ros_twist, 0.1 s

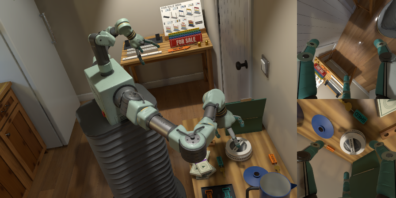R 409 -439 979, 26 -16 -95, 36 93 -5, 124, tips 0 -70 147, 61 35 147, -61 35 146. L 361 298 1165, 43 -8 -90, -75 -59 -30, 142, tips 0 82 147, 71 -41 147, -71 -41 147. Base. Camera -194 -1194 1940, 25 78 -58, 88 -44 -21

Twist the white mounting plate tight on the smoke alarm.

right_twist: {linear: {x: 0.000, y: 0.000, z: 0.000}, angular: {x: -0.03, y: 0.00, z: -0.01}}
right_gripper: {position: 0.125}
right_thumb: {thumb_x: 0.000, thumb_y: 0.000, thumb_z: 0.000}
right_index: {index_x: 0.000, index_y: 0.000, index_z: 0.000}
right_middle: {middle_x: 0.000, middle_y: 0.000, middle_z: 0.000}
left_twist: {linear: {x: 0.000, y: 0.000, z: 0.000}, angular: {x: 0.00, y: 0.00, z: 0.00}}
left_gripper: {position: 0.142}
left_thumb: {thumb_x: 0.000, thumb_y: 0.000, thumb_z: 0.000}
left_index: {index_x: 0.000, index_y: 0.000, index_z: 0.000}
left_middle: {middle_x: 0.000, middle_y: 0.000, middle_z: 0.000}
cmd_vel: {linear: {x: 0.000, y: 0.000}, angular: {z: 0.00}}
